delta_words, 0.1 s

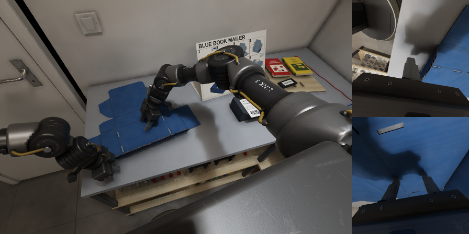R -156 651 453, -43 88 -19, 42 0 -91, 59. L -235 627 220, 25 96 11, -42 0 91, 0. Base. Camera 669, 0 80 60, 100 0 0

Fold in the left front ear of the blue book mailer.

R right 2 down 12 near 3 tipaway 0 open 1 L left 26 down 12 away 24 tipaway 2 cw 7 tipleft 1 B500500500
